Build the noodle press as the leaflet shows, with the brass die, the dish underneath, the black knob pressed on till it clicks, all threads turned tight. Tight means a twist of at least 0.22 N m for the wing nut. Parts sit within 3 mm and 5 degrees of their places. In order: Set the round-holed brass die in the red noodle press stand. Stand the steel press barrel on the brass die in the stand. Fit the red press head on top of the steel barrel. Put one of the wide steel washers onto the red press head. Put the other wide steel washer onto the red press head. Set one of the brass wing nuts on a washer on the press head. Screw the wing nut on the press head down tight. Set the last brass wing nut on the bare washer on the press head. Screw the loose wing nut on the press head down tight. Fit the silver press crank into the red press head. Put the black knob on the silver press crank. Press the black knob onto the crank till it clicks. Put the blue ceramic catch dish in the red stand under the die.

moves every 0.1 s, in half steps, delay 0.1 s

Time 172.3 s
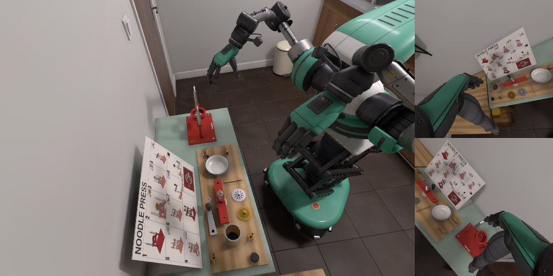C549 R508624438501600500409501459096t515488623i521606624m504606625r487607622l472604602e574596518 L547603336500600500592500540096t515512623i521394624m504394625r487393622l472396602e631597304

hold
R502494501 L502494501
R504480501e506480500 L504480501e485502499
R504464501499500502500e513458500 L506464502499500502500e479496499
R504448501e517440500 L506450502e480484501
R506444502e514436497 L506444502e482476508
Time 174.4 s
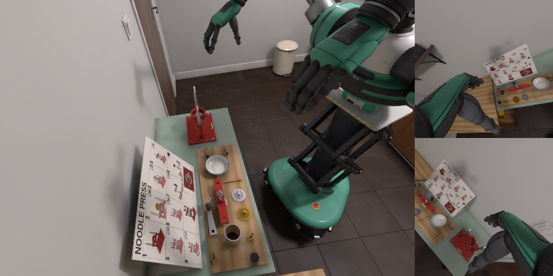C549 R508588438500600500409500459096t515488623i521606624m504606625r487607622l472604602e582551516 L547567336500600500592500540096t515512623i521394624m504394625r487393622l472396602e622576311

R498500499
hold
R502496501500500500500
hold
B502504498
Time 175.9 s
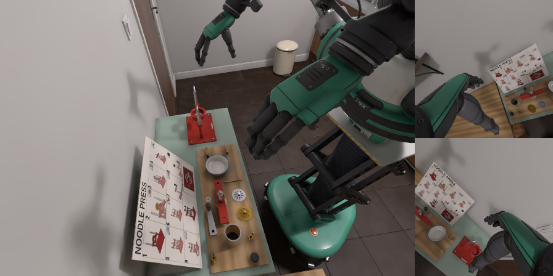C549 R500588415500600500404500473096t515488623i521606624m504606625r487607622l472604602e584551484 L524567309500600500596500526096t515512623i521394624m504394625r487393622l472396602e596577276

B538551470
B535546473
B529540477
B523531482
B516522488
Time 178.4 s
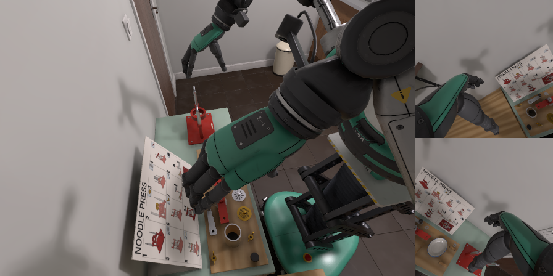C549 R491588398500600500401500484096t515488623i521606624m504606625r487607622l472604602e582551455 L503567290500600500599500515096t515512623i521394624m504394625r487393622l472396602e569577247

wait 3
R500500506
R501502518500504500500
R500506537498508501500
R500510556498510499500
R503518574497514497500
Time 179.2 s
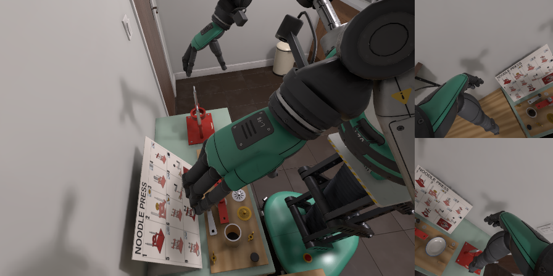C549 R491589403500600499401500487096t515488623i521606624m504606625r487607622l472604602e583553456 L503567290500600500599500515096t515512623i521394624m504394625r487393622l472396602e569577247

R504526584495516497500
R507538589495516495500e525554541
R511552588494516493500e523564539
R514568583493516489500e519576539
R514584569491512488500e512592536
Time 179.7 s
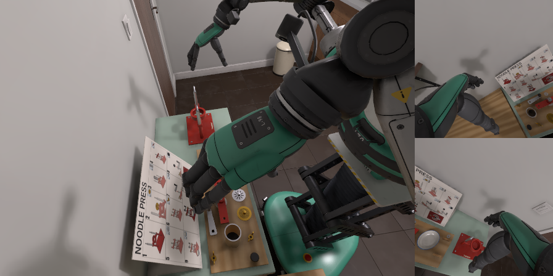C549 R493598424504600494400504500096t515488623i521606624m504606625r487607622l472604602e589565466 L503567290500600500599500515096t515512623i521394624m504394625r487393622l472396602e569577247

R513594548490508486500
R511606520490502484500
R509612487490496484500
R504610453492490484500e465612495
R502602423494484485500e445626479
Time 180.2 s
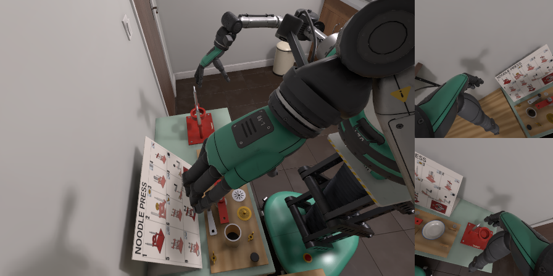C549 R496624430516597484401516502096t515488623i521606624m504606625r487607622l472604602e589589472 L503567290500600500599500515096t515512623i521394624m504394625r487393622l472396602e569577247

R499592388496476486500e428626461
R499582366501474489500e422598448
R503564346504472493500e417582435
R510552336508474498500e416570425
R518536334509478504500e420558418
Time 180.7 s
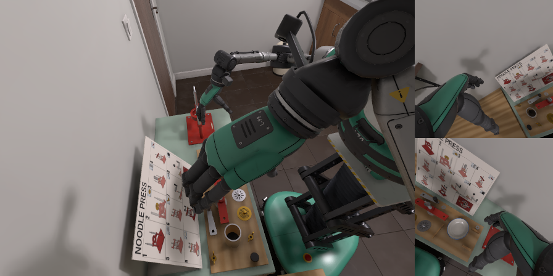C549 R497644399529595488405526482096t515488623i521606624m504606625r487607622l472604602e571616462 L503567290500600500599500515096t515512623i521394624m504394625r487393622l472396602e569577247

R527526336510484508500e427548412
R533514342509488512500
R539504349508490514500
R544496360507492517500
R545486374503492520500
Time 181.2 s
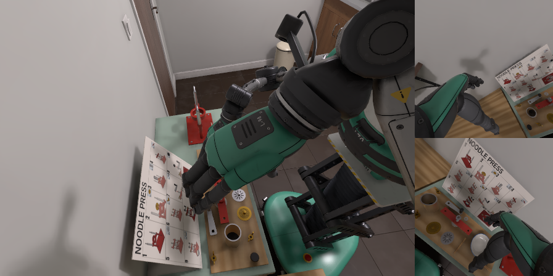C549 R504649360522598500406521472096t515488623i521606624m504606625r487607622l472604602e553628440 L503567290500600500599500515096t515512623i521394624m504394625r487393622l472396602e569577247

R547482388501494520500
R545480405499494519500
R542480418498496517500
R537480436498496515500
R528484451497496511500e486494464
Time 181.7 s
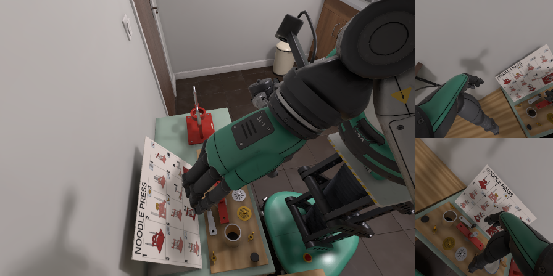C549 R514645334505600501406505468096t515488623i521606624m504606625r487607622l472604602e545630421 L503567290500600500599500515096t515512623i521394624m504394625r487393622l472396602e569577247

R520488468498498509500
R512492482
hold
hold
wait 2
Rr500497501
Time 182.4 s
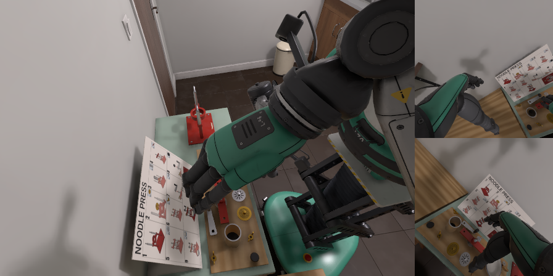C549 R517643329500600501406500467096t515488623i521606624m504606625r487607622l472604602e543629415 L503567290500600500599500515096t515512623i521394624m504394625r487393622l472396602e569577248

Ri501500500m501500500r500476499l501488505
Ri502500500m502500500r501442481l504457504
Ri502500500r502442455l507438480
Rr502465452l505453456
Rr501491470l502481458
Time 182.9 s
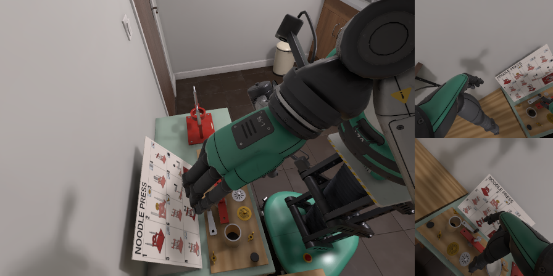C549 R517643329500600501406500467096t515488623i523605624m506606625r489542588l478546594e543629415 L503567290500600500599500515096t515512623i521394624m504394625r487393622l472396602e569577248

Rl501499480
Rl500501493
R500502500t500504501i500493501m500496500r501501496l501501497
R501510498498498501500t500509501i500488501m500491500
R503526497t500511501i501486500m500488500
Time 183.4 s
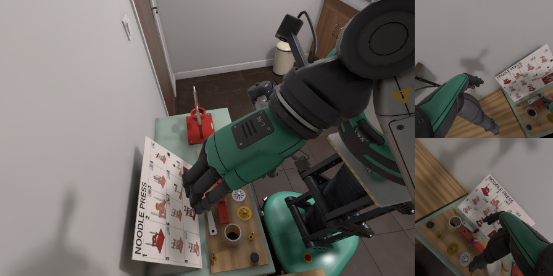C549 R517643328500600500406500467096t515490624i523600625m506604625r490540568l479539560e543629415 L503567290500600500599500515096t515512623i521394624m504394625r487393622l472396602e569577248

R505550497t500513500i501488500m500488500r500500499
R505574497t500512500i500488500m500488500
R503592495t500512500i500487500m500488500
R503600495t500513500i500488500m500488500
R505604495t500512500i500488500m500488500e527528516
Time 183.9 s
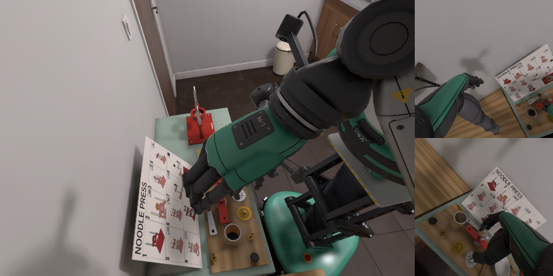C549 R518659327500600500406500466056t515510624i524579625m506584625r490540567l479539560e547635417 L503567290500600500599500515096t515512623i521394624m504394625r487393622l472396602e569577248

R505604497t500510500i500495500m501488500e524526514
R503602497t500509500i500495500m501490500e525526510
R503598497t500502500i500496500m500495500e524528506
R501584498t500503500i500497500m500497500
R501568498l500500499
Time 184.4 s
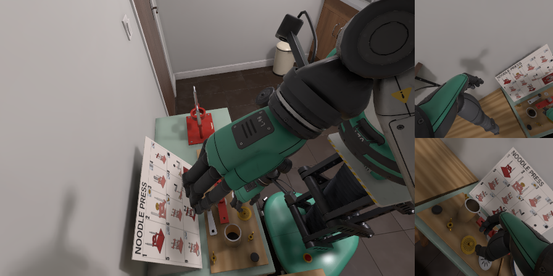C549 R519685326500600500406500466031t515523624i524568625m506569625r490540567l479539560e553642420 L503567290500600500599500515096t515512623i521394624m504394625r487393622l472396602e569577247

R500542500t501511498i499495499m500494498r500500498l500500498
R502522499t500502500i500499500m500499500r500500499l500499500
Ri500501500m500501500l500500501
Rr500500501l500500501
hold
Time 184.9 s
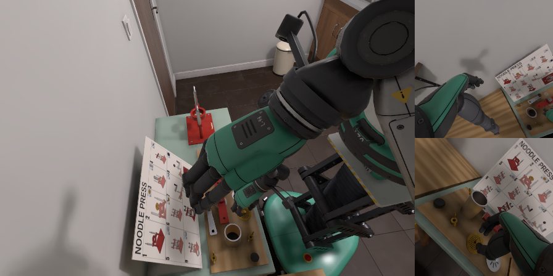C549 R519693326500600500406500466025t515527624i524567625m507567625r490540566l479539560e556645420 L503567290500600500599500515096t515512623i521394624m504394625r487393622l472396602e569577247

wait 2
R499504502
R499512504500498500500
R500524506
R499530504500498500500
R499530504
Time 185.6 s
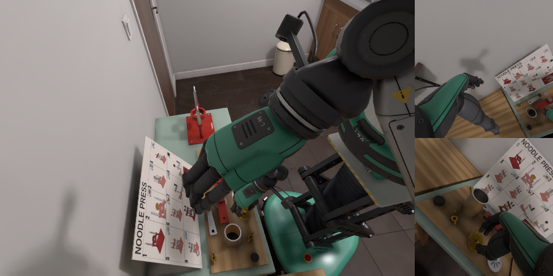C549 R519696327500600500406500465026t515526624i524567625m507567625r490540566l479539560e556646421 L503567290500600500599500515096t515512623i521394624m504394625r487393622l472396602e569577247

R501526502
R501518502
R500508500
R500502500
hold
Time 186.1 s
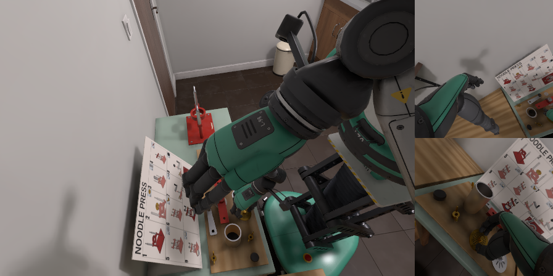C549 R519701327500600500406500465026t515526624i524567625m507567625r490540566l479539560e558647421 L503567290500600500599500515096t515512623i521394624m504394625r487393622l472396602e569577247

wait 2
Rt500506500i500496500m500496500
hold
Rt500506500i500496500m500496500
Rt500505500i500495500m500496500
Rt500505500m500496500
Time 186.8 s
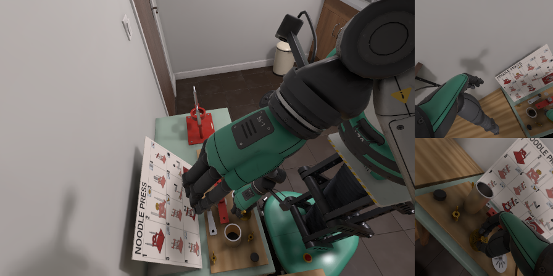C549 R519701327500600500406500465016t515532625i524563625m507563625r490540566l479539560e558647421 L503567290500600500599500515096t515512623i521394624m504394625r487393622l472396602e569577247

Rt500505500i500495500m500495500
Rt500499500i500495500m500495500
Ri500495500m500495500
Ri500495500m500501500
Ri500494500m500502500
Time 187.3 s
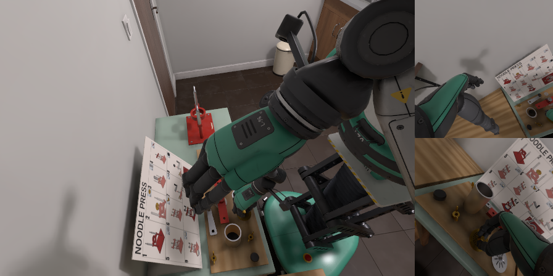C549 R519701327500600500406500465007t515534625i524555626m507556625r490540566l479539560e558647421 L503567290500600500599500515096t515512623i521394624m504394625r487393622l472396602e569577247

Rt500506498i499498499m500497499r500500499l500500499
Rt501511497i499497498m499494498r500500497l500500497
R500496500t500507498i499500498m499496499l501500497
R500492500t501507499i499498499r500500497
R501478504t500508498i499497499m500496498r500500497l501501497
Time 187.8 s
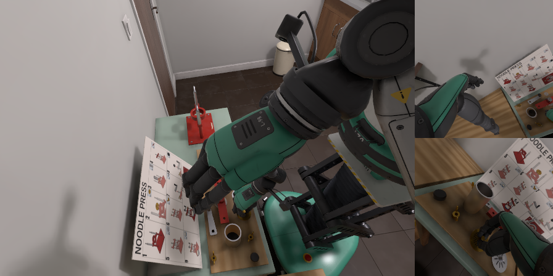C549 R519701327500600500406500465004t515536624i524554625m506556625r491540563l479539557e558647421 L503567290500600500599500515096t515512623i521394624m504394625r487393622l472396602e569577247

R500460508m500495498e489484511
R497442526i499495498m500494497r500500497l500500498
R490430548500502500500t500509497r500500497l500500498
R489432569500504500500t500510497m500493497l500500498
R485438585500504500500t500512496r499501498l500501498
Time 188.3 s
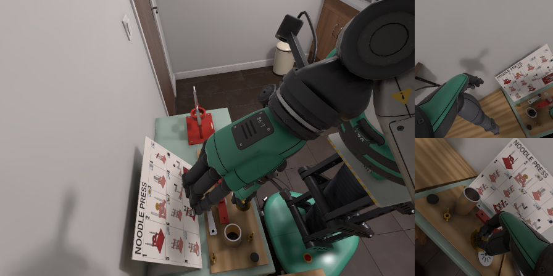C549 R518689334500600499406500465003t515536624i523553625m506556625r491540559l479540553e556643426 L503567290500600500599500515096t515512623i521394624m504394625r487393622l472396602e569577247

R484448595500504500500i499495498m500492497
R482452602500506500500r500501499l500501499e523448587
R482458604502506499500m499492496r500501499l500501499e527440586
R478460605501506502500
R478464605501506502500
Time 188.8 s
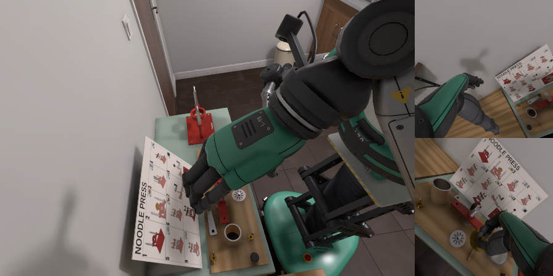C549 R514676358499600500405499470003t515537624i524553625m506556625r490541557l478541551e561631447 L503567290500600500599500515096t515512623i521394624m504394625r487393622l472396602e569577247

R478468605500506500500i499496499r500501499
R478470603500506500500
R474472606500506500500
R474472606
R472472607500506500500
